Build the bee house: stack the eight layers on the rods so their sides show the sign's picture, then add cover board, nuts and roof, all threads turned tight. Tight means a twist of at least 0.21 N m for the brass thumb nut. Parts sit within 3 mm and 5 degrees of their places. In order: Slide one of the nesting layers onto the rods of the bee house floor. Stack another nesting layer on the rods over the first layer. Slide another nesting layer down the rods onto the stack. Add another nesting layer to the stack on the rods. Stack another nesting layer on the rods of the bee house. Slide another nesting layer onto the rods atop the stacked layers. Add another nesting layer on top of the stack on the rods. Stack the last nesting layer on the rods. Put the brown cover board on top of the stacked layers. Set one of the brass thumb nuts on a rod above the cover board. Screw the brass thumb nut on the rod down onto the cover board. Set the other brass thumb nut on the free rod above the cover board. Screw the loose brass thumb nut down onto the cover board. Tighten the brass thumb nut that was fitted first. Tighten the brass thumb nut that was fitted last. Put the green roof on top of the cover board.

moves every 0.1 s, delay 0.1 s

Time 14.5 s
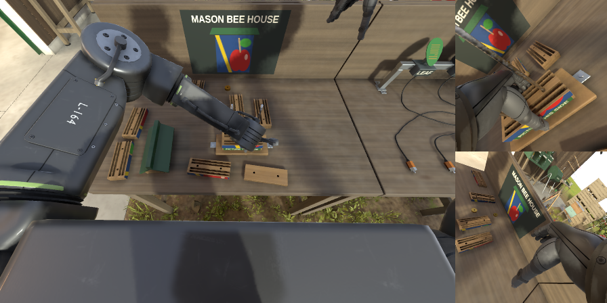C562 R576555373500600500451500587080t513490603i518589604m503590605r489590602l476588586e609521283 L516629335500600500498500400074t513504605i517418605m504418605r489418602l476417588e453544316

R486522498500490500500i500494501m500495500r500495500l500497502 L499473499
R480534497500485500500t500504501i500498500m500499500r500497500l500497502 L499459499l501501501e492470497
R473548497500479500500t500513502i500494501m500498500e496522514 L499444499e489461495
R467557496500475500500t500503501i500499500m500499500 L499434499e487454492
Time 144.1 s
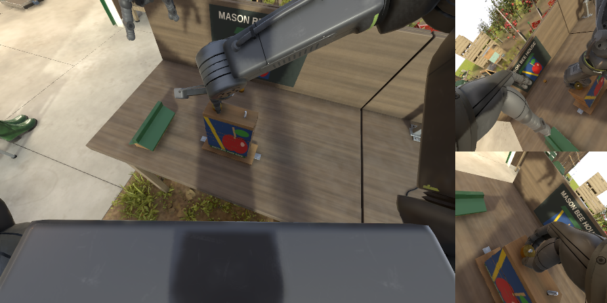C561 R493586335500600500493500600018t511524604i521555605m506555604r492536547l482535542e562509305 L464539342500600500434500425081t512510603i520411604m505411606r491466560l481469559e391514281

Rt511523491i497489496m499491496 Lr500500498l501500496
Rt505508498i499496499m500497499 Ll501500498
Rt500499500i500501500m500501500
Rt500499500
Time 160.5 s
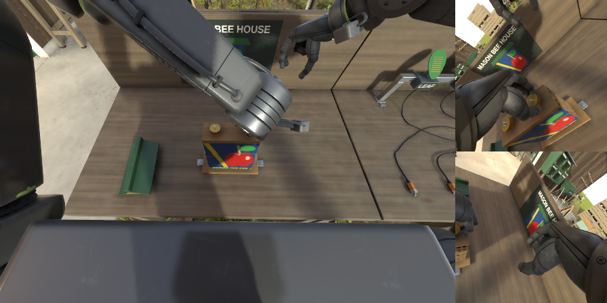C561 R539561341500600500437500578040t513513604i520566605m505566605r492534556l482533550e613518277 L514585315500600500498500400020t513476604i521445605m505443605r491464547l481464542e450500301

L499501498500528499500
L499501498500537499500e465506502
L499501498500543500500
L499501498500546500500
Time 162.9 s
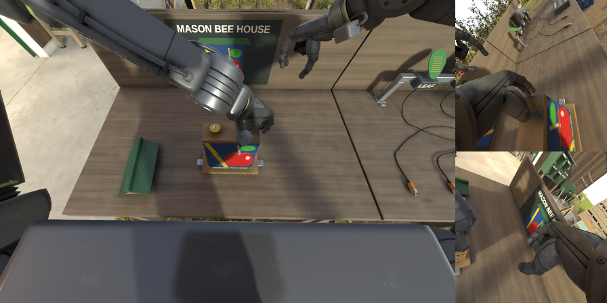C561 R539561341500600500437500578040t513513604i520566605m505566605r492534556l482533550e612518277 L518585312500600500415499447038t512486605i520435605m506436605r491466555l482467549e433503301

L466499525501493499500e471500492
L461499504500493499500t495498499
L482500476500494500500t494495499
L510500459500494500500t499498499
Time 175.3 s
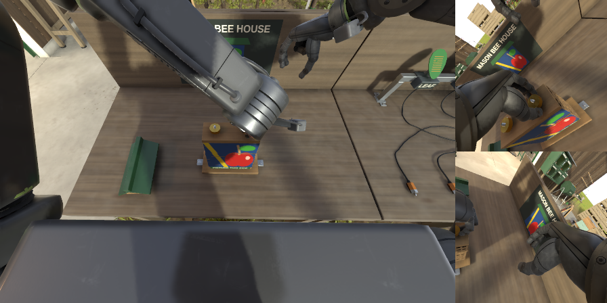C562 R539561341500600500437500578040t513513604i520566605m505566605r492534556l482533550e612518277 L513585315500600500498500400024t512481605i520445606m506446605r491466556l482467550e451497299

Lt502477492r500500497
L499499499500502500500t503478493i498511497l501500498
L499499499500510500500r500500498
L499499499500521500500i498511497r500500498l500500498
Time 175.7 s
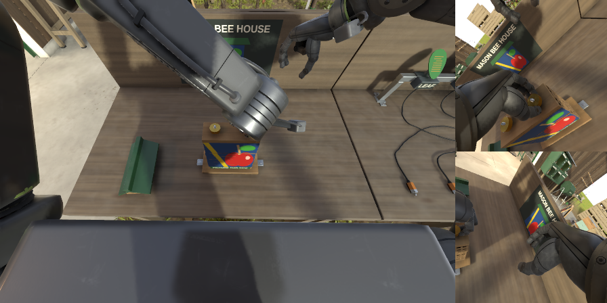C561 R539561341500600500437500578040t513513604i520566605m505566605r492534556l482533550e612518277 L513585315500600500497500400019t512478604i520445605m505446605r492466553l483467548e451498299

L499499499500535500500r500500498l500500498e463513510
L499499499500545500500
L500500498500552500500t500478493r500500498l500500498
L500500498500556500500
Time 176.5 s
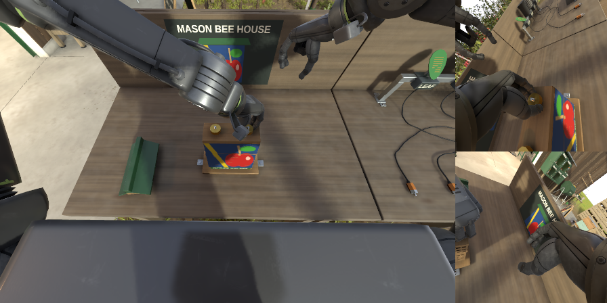C562 R539562341500600500437500578040t513513604i520566605m505566605r492534556l482533550e613518276 L513586315498600499421498439019t516477604i519444605m504447605r492466549l482467544e430504301

L500499497500534498500t497472488i498519493m500513494r500499499l500499499
L500499497500531499500
L500499497500530499500t496472488m501513494r500499499
L499499496500530500500
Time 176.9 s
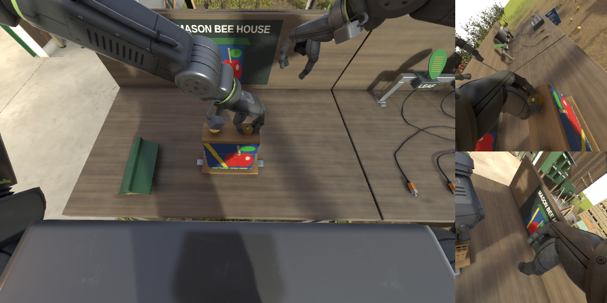C562 R539561341500600500437500578040t513513604i520566605m505566605r492534556l482533550e613518276 L513586315500600500402500479018t516476604i519444605m503448605r492465547l482465543e426505300

L499499496500530500500
L499499496499531500500
L499500496499538500500
L499499495499545500500t495472488i499518494m500512495r500499500e507549518
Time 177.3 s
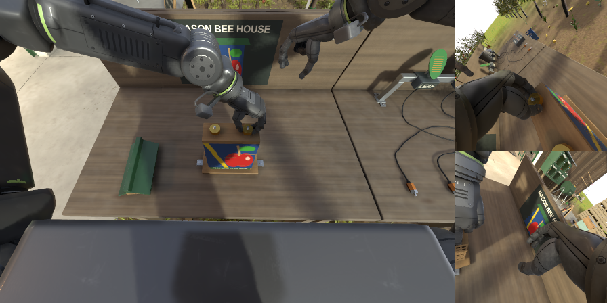C562 R539562341500600500437500578040t513513604i520566605m505566605r492534556l482533550e613518276 L513586315500600501400500506018t516476605i519444605m505448605r492465547l482465543e421518305

L498499495499546500500e514541516
L498499495499542500500t494473488m500511495e517531513
L498499495498530500500e514520509
Lt493474489i497517494m500510495
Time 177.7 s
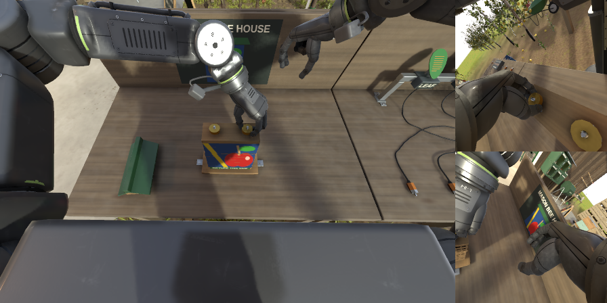C562 R539561341500600500437500578040t513513604i520566605m505566605r492534556l482533550e612517276 L513585315500600501414499552018t515476604i521444605m505448605r492464547l482465543e422531310

Lt493475490i497515495
Lt492476490
hold
hold
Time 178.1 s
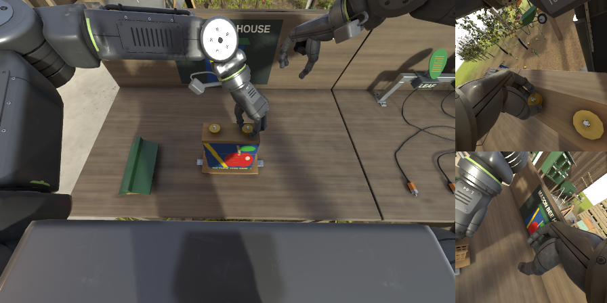C562 R539561341500600500437500578040t513513604i520566605m505566605r492534556l482533550e612517276 L513586315501600500420500560018t515476604i521444605m504448605r492464547l482465543e425533311

L497499496500507501500m501509496
L497499496500513501500t491477491
L497499496500517501500
L497499496499519501500
L498499496499520501500
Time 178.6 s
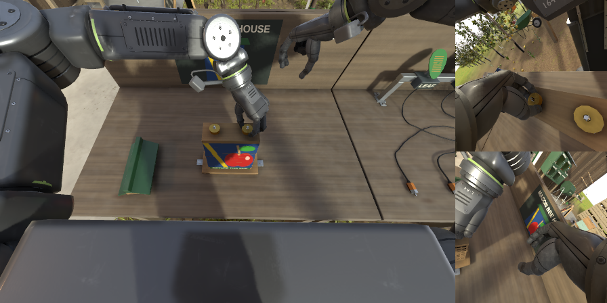C562 R539561341500600500437500578040t513513604i520566605m505566605r492534556l482533550e612517276 L513586315500600501425500566018t513476604i521444605m504448605r492464547l482465543e426534312

L497499496499519501500
L497499496500515501500
hold
L497499496
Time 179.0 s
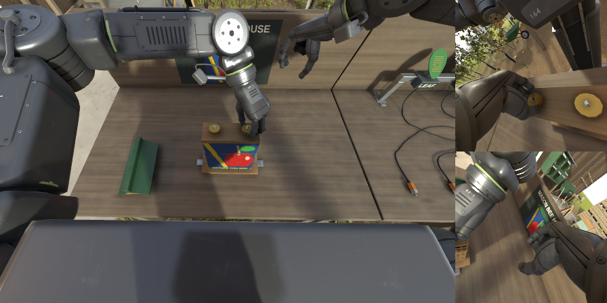C562 R539561341500600500437500578040t513513604i520566605m505566605r492534556l482533550e612517276 L513586315500600500437500578018t512477604i521444605m504448605r492464547l482465543e430537313

Lt501480492i497516494m501510495
Lt506484494m501508496
Lt513486496i497511497
Lt511489497m500505497
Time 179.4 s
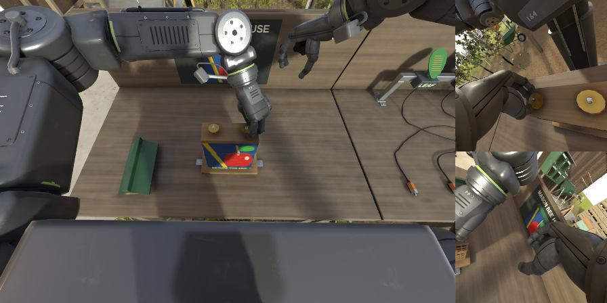C562 R538561341500600500437500578040t513513604i520566605m505566605r492534556l482533550e611517276 L513586315500600501442500581005t500466600i521446605m504451604r492464547l482465543e430537314

Lt510496500i498506499m500500499r500501501l500500501
Lt507508503i499498500m501492501r500502505l500501503
Lt510518504i500492500m501486501l500501504
Lt511520504i500491500m501486501r500501506
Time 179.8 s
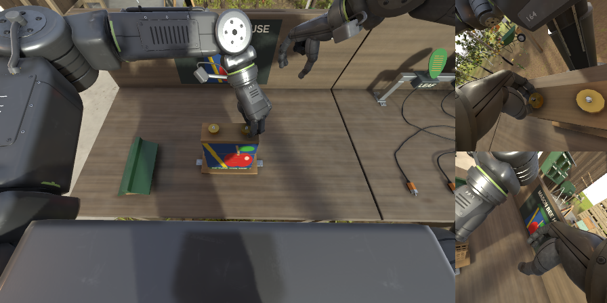C562 R538561341500600500437500578040t513513604i520566605m505566605r492534556l482533550e611517276 L513586315500600501442500581009t501467600i520443606m504448604r492465549l481466544e430537314

L496499497499500500500t513517503i500492500m500490501r500500504
Lt506508501i500497500m500497501r500500503l501501503
Lt502501500l501501503
L501500499500498500500m500501500
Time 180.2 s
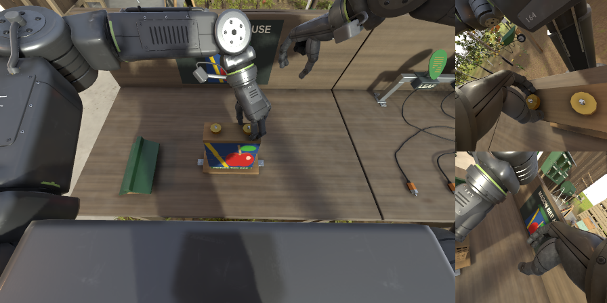C561 R539561341500600500437500578040t513513604i520566605m505566605r492534556l482533550e613518277 L513585315500600500442500582041t513488605i520434606m505434606r492466555l482467548e431537314

L500500499500486500500e491493497
L499500498500472500500t499499500
L498499498500454500500
L498499499501442500500e467467483
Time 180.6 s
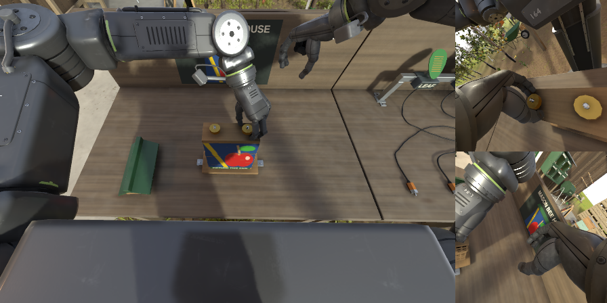C562 R539561341500600500437500578040t513513604i520566605m505566605r492534556l482533550e612518276 L513586315500600500433500575039t513487605i520435606m505435605r492466555l482467550e429536313

L499499499500442499500
L500499499500449499500i499501500
L500499498499456498500e496454482
L500499499500461499500
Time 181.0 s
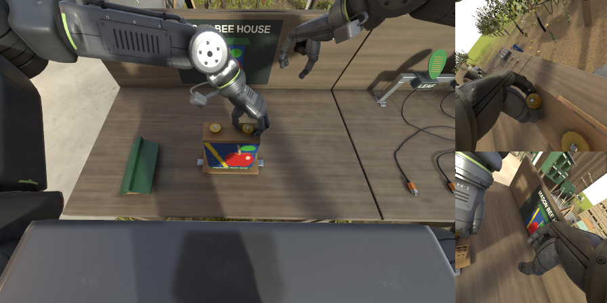C561 R539561341500600500437500578040t513513604i520566605m505566605r492534556l482533550e613518277 L513586315499600501403499525039t513486605i520435606m505435605r492466555l482467550e421525309

L499499499500466499500
L499499498500471499500
L499499498500475499500e520460484
L499499498500478499500e517472488
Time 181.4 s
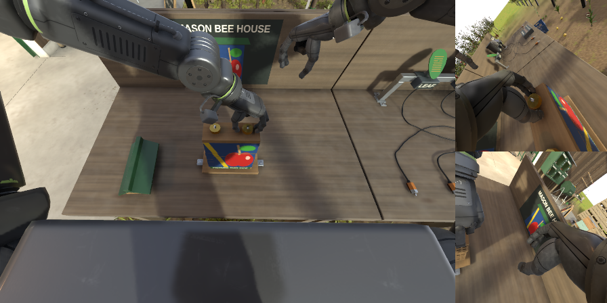C561 R539561341500600500437500578040t513513604i520566605m505566605r492534556l482533550e613517277 L513585315500600501401500487038t513486605i519436606m505435606r492466555l482467550e423509303

L499499499500484500500
hold
hold
hold
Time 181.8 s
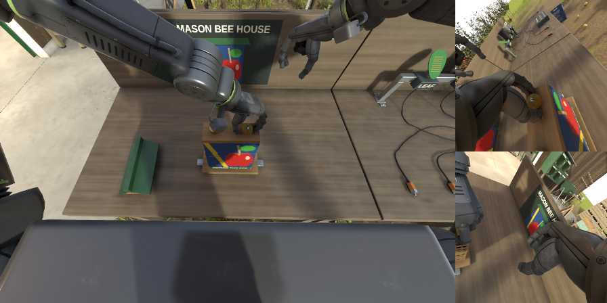C561 R539561341500600500437500578040t513513604i520566605m505566605r492534556l482533550e612518277 L513586315500600500405500469038t513486605i519436606m505435606r492466555l482467550e427502300

hold
hold
L500500498t500497500i500503500m500503500
L500501498i500502500m500502500
Lt501486498i500507499m500507498r500500499l500500499
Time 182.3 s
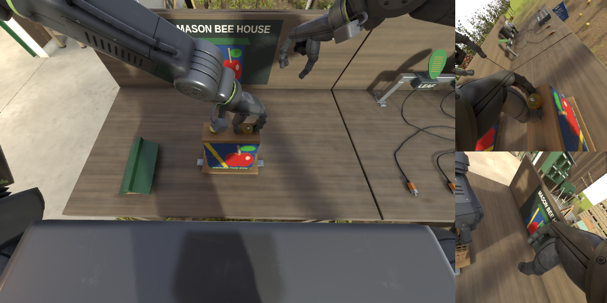C561 R539561341500600500437500578040t513513604i520566605m505566605r492534556l482533550e613518277 L513585315500600500406500467037t513486605i519436606m505436606r492466555l482467550e428502299

L500500498t500496500i500505500m500505500r499500500l500500501
Lt500496500i500505500m500509500l500500501
Lt500503500i500504500m500504500r500500501l500500501
Li500505500m500502500
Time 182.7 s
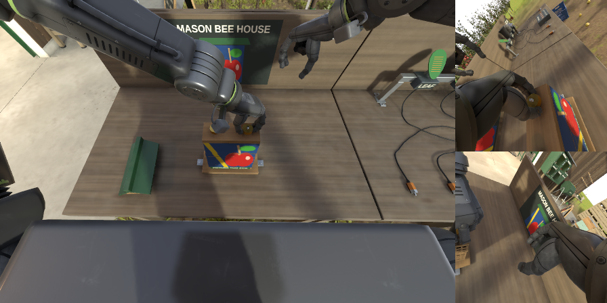C562 R539561341500600500437500578040t513513604i520566605m505566605r492534556l482533550e613518277 L513586315500600500406500467025t513480604i519442605m505442605r491466555l482467550e428502300

Lt500498500i500502500m500502500
Lt501485497i499506498m500507498r500500498l500500498
Lt502476493i499510496m500511495l501500498
Lt502481494i499508497m500509496r500500497
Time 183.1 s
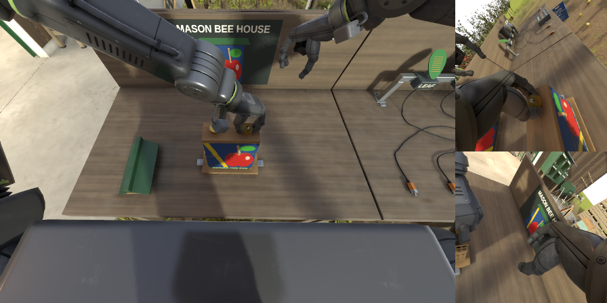C562 R539561341500600500437500578040t513513604i520566605m505566605r492534556l482533550e612518277 L513586315500600500406500467022t513479604i520445605m505445606r492466555l482467550e428502299

Lt502480494i499510497m499511496l501500498
L499500498500506500500r500500498
L499500498500513500500r500500498l500500498
L499500499500522500500r500500498l500500498
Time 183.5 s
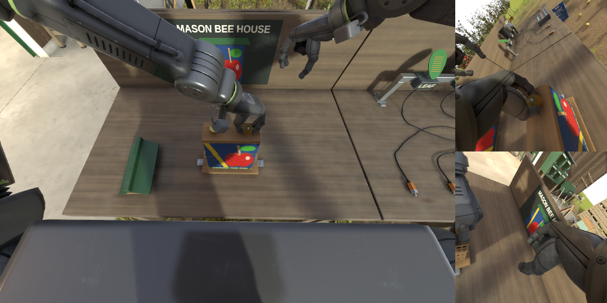C562 R539561341500600500437500578040t513513604i520566605m505566605r492534556l482533550e613518276 L513586315500600500405500468020t512478604i520445605m505445605r492466553l483467547e428502299

L499500498500529500500
L499500498499534499500t501480493m501509496r500500498l500500498
L499499497499536499500t500477491i499512496m501510495r500500498
L499499497499534499500t498474490i498514495m501511495r500500498l500499498
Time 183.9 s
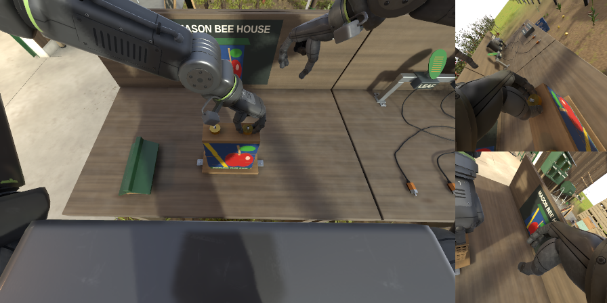C562 R539561341500600500437500578040t513513604i520566605m505566605r492534556l482533550e613518276 L513586315499600501401499489020t515478604i520445605m504447605r492466551l482467546e423513304

L499499496500529499500t497473489i498515495m500512494r500499498
L499499496500520499500t495473489
Lt494473489m500513494l500499499
Lt494476490i498511496m501512494r499499499
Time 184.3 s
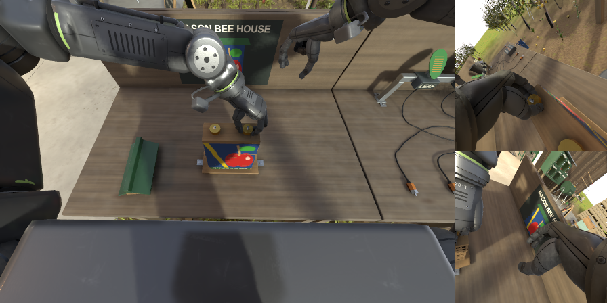C562 R539561341500600500437500578040t513513604i520566605m505566605r492534556l482533550e613518276 L513586314500600500403500525017t518476604i520447605m504446605r492466548l482466544e420526308

Lt494473489i498511496m501513494
Ll500499500
Lt493474489r500499499
L499499499500501500500
L499500499500506500500
L499500499500512500500t492473488e506508504
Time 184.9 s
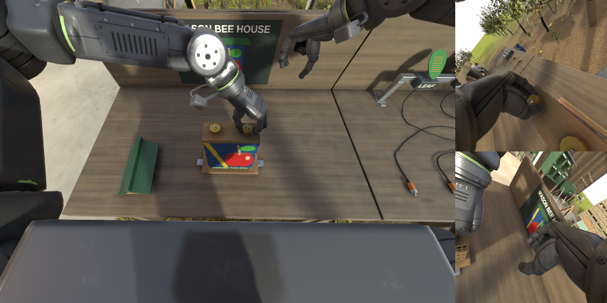C562 R539561341500600500437500578040t513513604i520566605m505566605r492534556l482533550e613518277 L513586315501600500404501528017t518476604i519447605m505446605r491464547l482465543e420527309

L499500499500517500500
L499499499501520500500
L499499499501521500500t490474489
L499499499500521500500
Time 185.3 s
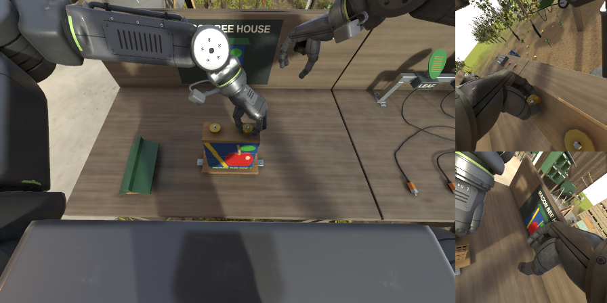C561 R539561341500600500437500578040t513513604i520566605m505566605r492534556l482533550e613518277 L513586315500600500408500539017t518476604i519447605m505446605r491464547l482465543e422530310

L499499499500516500500
Lt487475488
hold
hold
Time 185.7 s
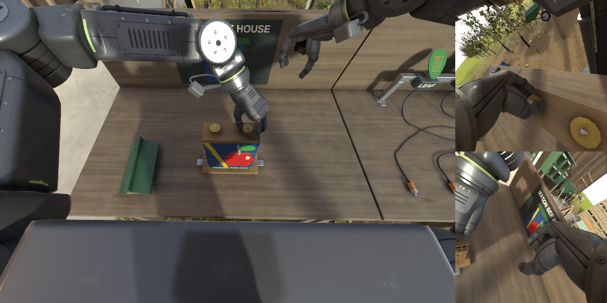C561 R539561341500600500437500578040t513513604i520566605m505566605r492534556l482533550e613518277 L513586314500600500418500557016t519475604i519447605m504446605r491464547l482465543e424533312

hold
hold
Lt495488496i499506498m500508497
Lt500501500i499500500m500501500
Li500499500m500499500
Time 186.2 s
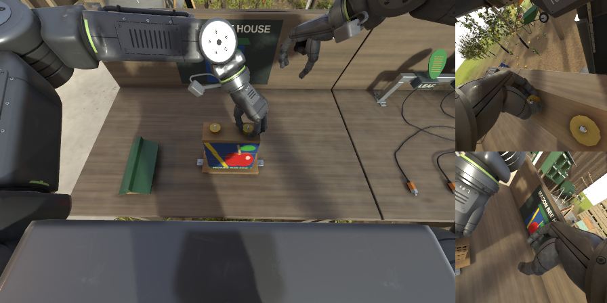C561 R539561341500600500437500578040t513513604i520566605m505566605r492534556l482533550e613518277 L513586314500600500418500558016t520474603i520447605m504446605r491464547l482465543e424533312

Lt499502500i500499500m501498500
Lt498502500i500498500m500497500
Lt498502500i500498500m500497500
Lt495509501i500491500m500491500r500501503l500502502
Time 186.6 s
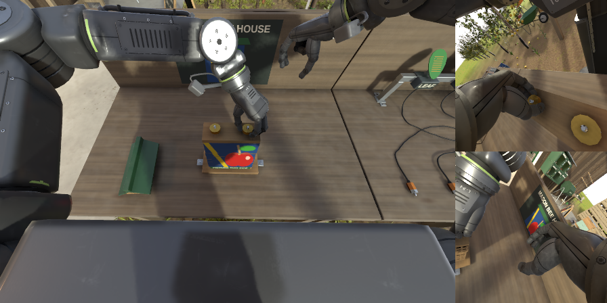C562 R539561341500600500437500578040t513513604i520566605m505566605r492534556l482533550e613518277 L513585315500600500419500558021t521477604i520444605m504443605r491464547l482465543e424533312

Lt493512501i500490500m501492500l500501502
L499495499t493509500i500493500r500502506l501502505
L499489499t496504500r500500504l501501503
L496478501500497500500t498500500r500500502l500500502
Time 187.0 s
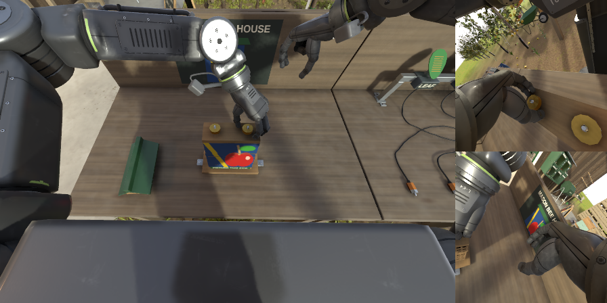C562 R539561341500600500437500578040t513513604i520566605m505566605r492534556l482533550e613518276 L513585314500600500419500558041t514488604i520435605m505435605r492466551l482467546e424533312

L490471504500494500500r500500502l500500501e490483493
R495501497500498500500 L474474513500487500500l500500501
R491502494500494500500 L458484522500481500500
R481505490500488500500 L445495529500477500500r500500502l500500501
